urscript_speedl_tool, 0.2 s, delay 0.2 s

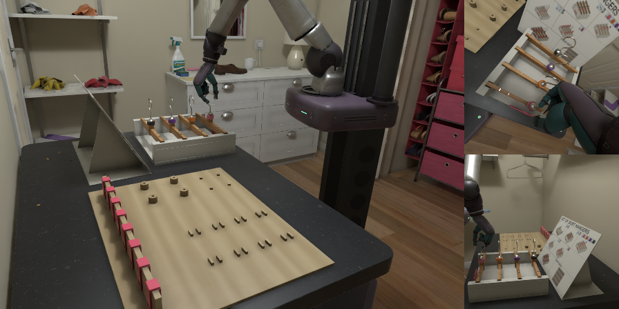R -74 302 1332, 37 92 14, -86 39 -34, 10, tips 14 29 124, 15 65 125, 6 43 74, -9 40 66, -21 39 60. Base. Camera 1223, 1 37 93, 100 -3 0

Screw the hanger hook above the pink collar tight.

speedl(in_tool([0.003, -0.001, -0.004, 0.00, 0.86, 1.96]), a=5)
rq_move(228)
set_thumb([0.000, 0.000, 0.000])
set_index([0.000, 0.000, 0.000])
set_middle([0.000, 0.000, 0.000])
set_ring([0.000, 0.000, 0.000])
set_little([0.000, 0.000, 0.000])
set_base([0.000, 0.000, 0.00])
